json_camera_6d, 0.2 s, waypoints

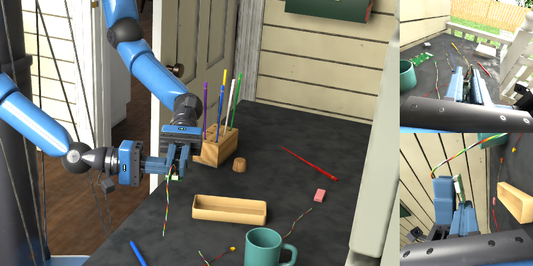R -61 78 1333, 99 9 -7, -5 90 43, 0. L -53 77 1278, -11 62 -77, -99 -8 7, 18. Base. Camera 799, 5 -90 -43
{"right": {"position": [-0.061, 0.078, 1.333], "rotation": [-0.106, 0.421, -0.901, -0.051, 0.903, 0.427], "gripper": 0.000}, "left": {"position": [-0.053, 0.077, 1.278], "rotation": [0.022, -0.777, -0.629, -0.994, -0.084, 0.069], "gripper": 0.018}, "base": [0.000, 0.000, 0.000]}

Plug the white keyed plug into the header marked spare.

{"right": {"position": [-0.062, 0.078, 1.333], "rotation": [-0.106, 0.420, -0.901, -0.051, 0.903, 0.427], "gripper": 0.000}, "left": {"position": [-0.054, 0.075, 1.278], "rotation": [0.029, -0.826, -0.563, -0.993, -0.087, 0.077], "gripper": 0.018}, "base": [0.000, 0.000, 0.000]}
